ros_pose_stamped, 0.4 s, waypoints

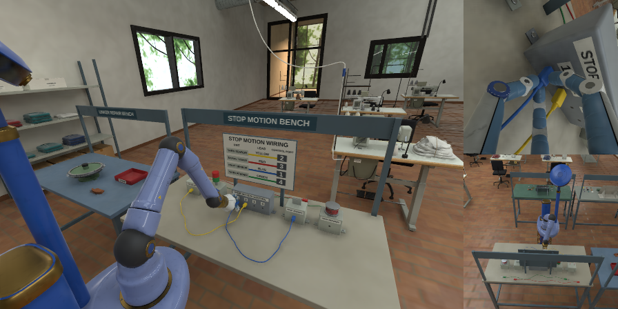R 650 -52 905, 79 -6 -61, 25 -88 41, 12, tips 0 -11 147, 18 10 146, -10 3 147. Base. Camera -236 -474 1604, 84 40 -37, 42 -91 -5
pose: {position: {x: 0.6497, y: -0.0523, z: 0.9054}, orientation: {x: 0.873, y: 0.207, z: 0.421, w: 0.134}}
gripper: {position: 0.0122}
thumb: {thumb_x: 0.0000, thumb_y: -0.0113, thumb_z: 0.1469}
index: {index_x: 0.0182, index_y: 0.0102, index_z: 0.1461}
middle: {middle_x: -0.0098, middle_y: 0.0028, middle_z: 0.1473}
base: {forward: 0.0000, left: 0.0000, turn_left: 0.000}

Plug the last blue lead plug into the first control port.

pose: {position: {x: 0.6564, y: -0.0524, z: 0.9068}, orientation: {x: 0.870, y: 0.206, z: 0.428, w: 0.135}}
gripper: {position: 0.0270}
thumb: {thumb_x: 0.0000, thumb_y: -0.0250, thumb_z: 0.1457}
index: {index_x: 0.0182, index_y: 0.0112, index_z: 0.1461}
middle: {middle_x: -0.0214, middle_y: 0.0129, middle_z: 0.1454}
